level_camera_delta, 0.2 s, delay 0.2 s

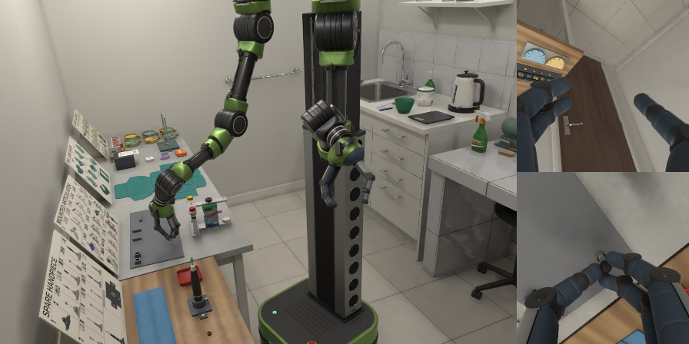R -406 836 1371, 11 99 -3, 95 -12 -30, 0, tips 0 -9 144, 12 12 147, -12 2 144. L 177 478 894, -7 79 -61, 81 -31 -49, 67, tips 0 42 145, 12 -42 147, -12 -41 147. Base. Camera 1705, -3 40 92, 100 8 0

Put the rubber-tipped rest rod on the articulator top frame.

R478395503500478505501t500507497i500488495m500498499 L501500501500500500501t500500500i500500500m500500500 B500500500
